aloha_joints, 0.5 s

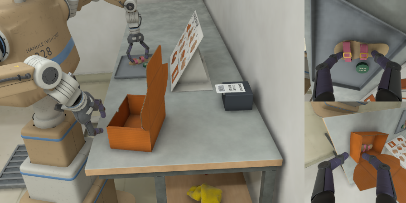R joints 99 63 -102 125 -50 11 63, 341 -197 174, 9 57 -82, -6 82 57, 34, tips 0 -25 146, 0 25 146. L joints 67 96 -96 78 -58 13 -68, 190 655 29, 5 -7 -100, 80 60 0, 71, tips 0 50 146, 0 -37 147. Torso joints 517. Base. Camera 761 -977 726, -26 83 -49, 96 25 -8
[1.163, 1.671, -1.684, 1.366, -1.016, 0.226, -1.194, 0.56, 0.000, 0.050, 0.146, 0.000, -0.037, 0.147, 1.722, 1.098, -1.773, 2.177, -0.880, 0.200, 1.098, 0.27, 0.000, -0.025, 0.146, 0.000, 0.025, 0.146, 0.517, 0.000, 0.000, 0.000]

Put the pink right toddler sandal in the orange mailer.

[1.163, 1.673, -1.683, 1.368, -1.016, 0.224, -1.194, 0.50, 0.000, 0.050, 0.146, 0.000, -0.029, 0.147, 1.722, 1.098, -1.773, 2.177, -0.880, 0.200, 1.098, 0.27, 0.000, -0.026, 0.146, 0.000, 0.025, 0.146, 0.517, 0.000, 0.000, 0.000]
